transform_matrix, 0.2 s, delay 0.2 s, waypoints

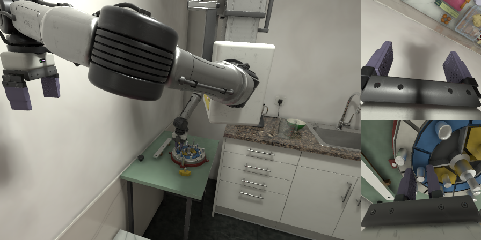R 192 -439 887, 0 0 -100, -96 27 0, 23. L 525 358 1427, 0 0 -100, 0 100 0, 94. Base. Camera 183 814 1572, 1 -93 -36, -100 -3 6
right matrix: -0.268 -0.963 0.002 0.192 -0.963 0.268 -0.002 -0.439 0.001 -0.002 -1.000 0.887; gripper: 0.023
left matrix: -1.000 0.000 0.000 0.525 0.000 1.000 0.000 0.358 0.000 0.000 -1.000 1.427; gripper: 0.094
base: 0.000 0.000 0.000

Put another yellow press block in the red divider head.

right matrix: -0.121 -0.993 0.003 0.193 -0.993 0.121 -0.002 -0.489 0.002 -0.004 -1.000 0.937; gripper: 0.034
left matrix: -1.000 0.000 0.000 0.525 0.000 1.000 -0.001 0.359 0.000 -0.001 -1.000 1.427
base: -0.001 0.000 0.000
